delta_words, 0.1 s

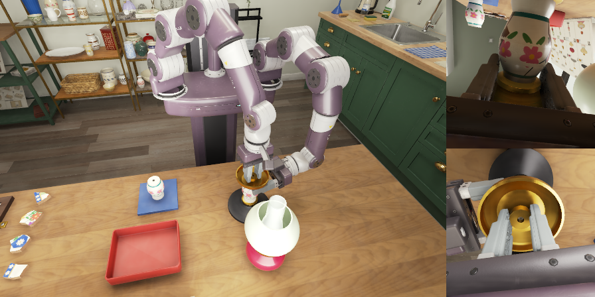R 90 560 499, 0 100 0, -91 0 -42, 27. L 90 600 499, -92 21 -34, 35 -1 -94, 55. Base. Camera 1525, 0 67 74, 100 0 0

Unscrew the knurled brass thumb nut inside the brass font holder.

R up 2 ccw 3 close 10 L up 1 tipaway 0 close 4 B500500500
